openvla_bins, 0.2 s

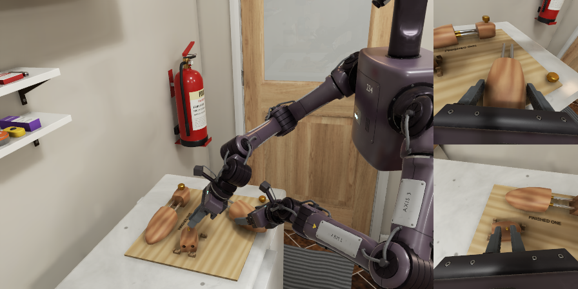R -71 227 1089, -61 71 35, 4 -42 91, 17. L 105 231 1201, -52 21 83, 77 -31 56, 84. Base. Camera 752, -7 -91 -42

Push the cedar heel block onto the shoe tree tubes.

128 131 129 128 128 128 133 128 128 128 128 128 128 172 128 128 128
